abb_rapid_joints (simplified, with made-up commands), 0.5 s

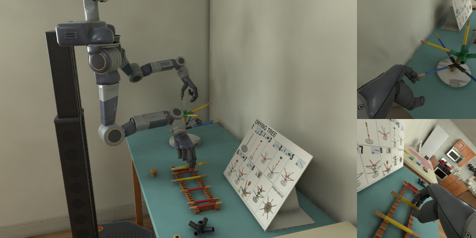R joints 28 4 -47 87 -49 -99 100, 400 -284 98, 5 -26 -97, 10 -96 26, 5, tips 15 36 124, 24 57 125, 6 57 125, -11 42 56, -22 42 51. L joints 56 58 -53 51 73 -86 -39, 523 396 203, -31 -19 -93, -86 48 19, 43, tips 15 -18 125, 24 -76 125, 6 -76 125, -10 -40 66, -21 -39 60. Torso joints 690. Base. Camera 158 -1484 718, 15 94 -32, 99 -17 -3
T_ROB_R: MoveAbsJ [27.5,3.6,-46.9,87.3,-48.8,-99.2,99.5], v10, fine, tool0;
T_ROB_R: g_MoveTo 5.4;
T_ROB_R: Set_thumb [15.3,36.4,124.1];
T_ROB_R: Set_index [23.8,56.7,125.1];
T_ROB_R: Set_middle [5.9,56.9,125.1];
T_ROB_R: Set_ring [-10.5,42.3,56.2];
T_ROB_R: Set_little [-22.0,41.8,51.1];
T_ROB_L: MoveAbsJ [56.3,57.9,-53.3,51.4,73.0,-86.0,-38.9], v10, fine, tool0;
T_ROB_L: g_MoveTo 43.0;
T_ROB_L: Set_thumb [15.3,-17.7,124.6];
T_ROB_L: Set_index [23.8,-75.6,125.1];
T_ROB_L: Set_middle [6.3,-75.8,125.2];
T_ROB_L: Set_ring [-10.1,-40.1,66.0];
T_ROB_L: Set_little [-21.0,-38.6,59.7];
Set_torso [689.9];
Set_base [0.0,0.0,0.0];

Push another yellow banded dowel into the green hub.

T_ROB_R: MoveAbsJ [28.6,-0.9,-44.7,103.7,-34.7,-98.9,92.3], v150, fine, tool0;
T_ROB_R: g_MoveTo 0.0;
T_ROB_R: Set_thumb [16.3,46.0,120.9];
T_ROB_R: Set_index [22.9,52.3,123.5];
T_ROB_R: Set_middle [5.8,52.6,123.6];
T_ROB_R: Set_ring [-10.3,42.2,56.3];
T_ROB_R: Set_little [-21.3,40.9,51.6];
T_ROB_L: MoveAbsJ [56.3,57.9,-53.3,51.3,73.0,-86.0,-39.0], v10, fine, tool0;
T_ROB_L: g_MoveTo 42.8;
T_ROB_L: Set_thumb [15.3,-17.8,124.6];
T_ROB_L: Set_index [23.7,-75.7,125.1];
T_ROB_L: Set_middle [6.3,-75.9,125.1];
T_ROB_L: Set_ring [-10.1,-40.1,66.2];
T_ROB_L: Set_little [-21.4,-38.7,59.0];
Set_base [0.1,0.0,0.0];
